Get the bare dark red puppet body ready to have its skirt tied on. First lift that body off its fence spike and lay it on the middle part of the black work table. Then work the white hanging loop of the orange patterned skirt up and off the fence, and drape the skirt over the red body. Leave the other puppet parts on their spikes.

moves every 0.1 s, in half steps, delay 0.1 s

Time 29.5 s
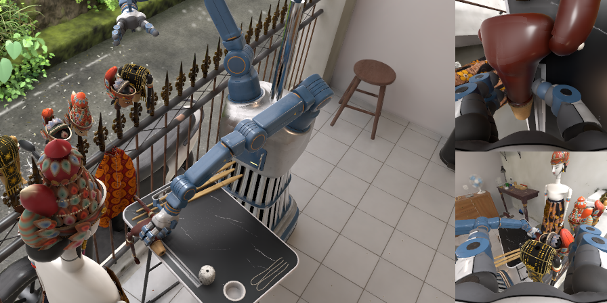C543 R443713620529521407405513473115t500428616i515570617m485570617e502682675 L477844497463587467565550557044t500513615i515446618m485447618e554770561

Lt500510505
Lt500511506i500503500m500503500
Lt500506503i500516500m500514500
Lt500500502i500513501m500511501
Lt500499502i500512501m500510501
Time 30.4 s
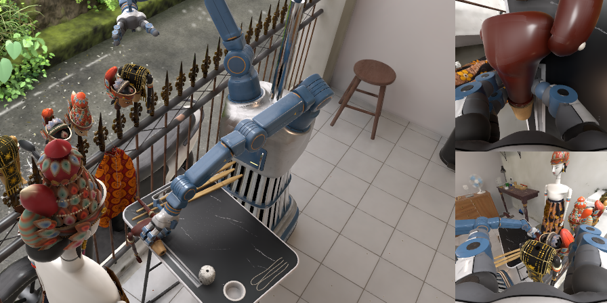C543 R443713620529521407405513473115t500428616i515570617m485570617e502682675 L477844497463587467565550557034t500510616i515453619m485455620e554770561

Lt500502500i500512500
Lt500505500
Lt500508500
hold
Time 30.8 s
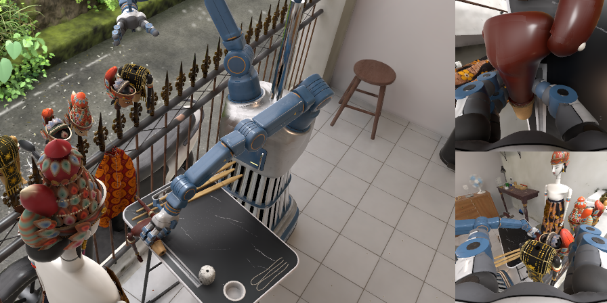C543 R443713620529521407405513473115t500428616i515570617m485570617e502682675 L477844497462586467565550557034t500512617i515454620m485457621e554770561

hold
hold
L508510506502500499500
L509500507500500500500
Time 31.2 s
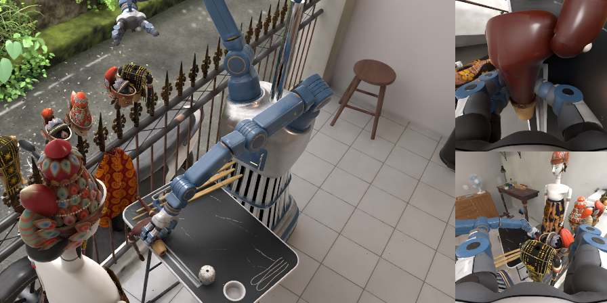C543 R443713620529521407405513473115t500428616i515570617m485570617e502682675 L477844497462586466565551557034t500514615i515456620m485459621e554770561

L509490507498500501500t500497500
L507482508497502503500t500493500i500508500m500507500
L504478505498502505500i501507500m500507500
L503476503497500503500t500491499i501507500m500507500
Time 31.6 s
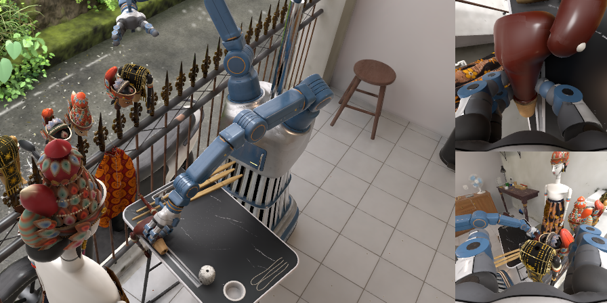C543 R443713619529521407405513473115t500428616i515570617m485570617e502682675 L479841498460585465564553555030t500515617i515462620m485463621e552758560

Lt500490497i500506500m500506500
Lt500495498
Lt500501499
Lt500505500
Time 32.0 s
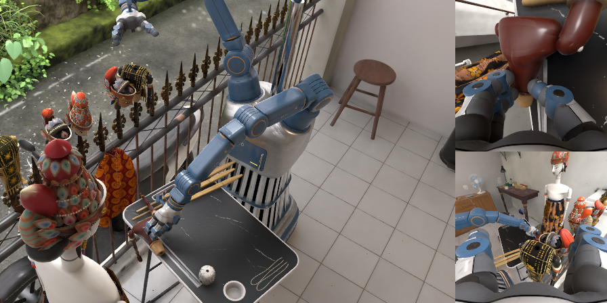C543 R443713619529521407405513473115t500428616i515570617m485570617e502682675 L479839498459584464563554555015t500506615i515468620m485470621e552753560

R502500499t500501500i500497500m500497500 L501496502
R509500488501500502500t500508500i500492500m500492500 L503484503
R517500475503500503500t500512500i500488500m500488500 L506470506501500502500
R531500455506498506500t500511500i500489500m500489500 L509458507
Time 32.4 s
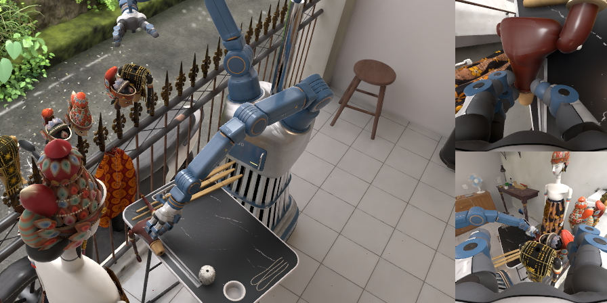C543 R444713617529522407404513473111t500432617i515565618m485565618e503681675 L479837498459584464563554555019t500511616i515469620m485470621e552751560

R541502437507498508500t500510499i500490499m500490499 L514454510
R549502423508498510500t500510499i500490499m500490499 L518454508
R555502417510498511500t500511500i500489500m500489500 L528458507501498497500
R558502411512496510500t500511500i500488500m500488500 L548462504501494497500
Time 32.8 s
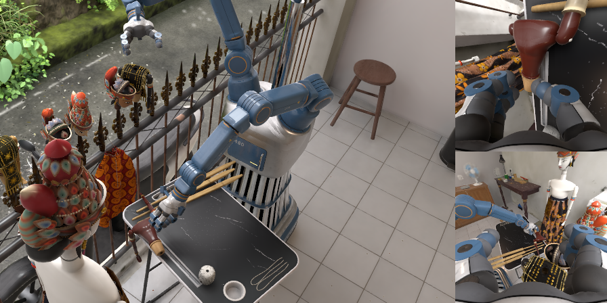C543 R453714602529529409404508472086t500445616i515553617m485553617e509678673 L483827500459584464563555555019t500511616i515469620m485470621e553738561

R556502412510496511500t500501500i500499500m500499500 L568464501502490499500
R556502414510498511500t500506500i500495500m500495500 L585462499502488499500
R556504414511498513500t500502500i500498500m500498500 L597462497502486499500
R553508415511498513500t500504500i500495500m500495500 L601462498504486499500
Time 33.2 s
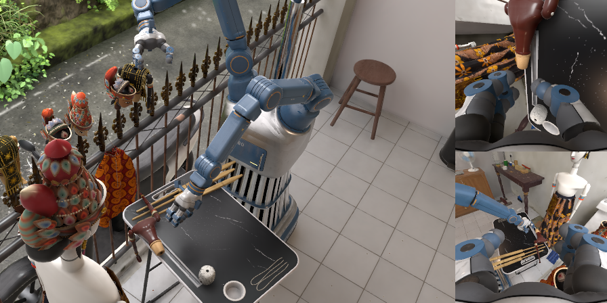C543 R466715582528539412405502470073t500451616i515547617m485547617e514675670 L499818500462584462559554561019t500511616i515469620m485470621e559722561

R549512417510498511500t500505500i500495500m500495500 L601464498503486497500
R544518421510498511500t500508499i500494499m500494499 L599464499503486497500
R537526425510498511500t500502500i500498500m500498500 L599464499503486497500
R532532429510498511500t500504500i500496500m500496500 L603464497503486497500
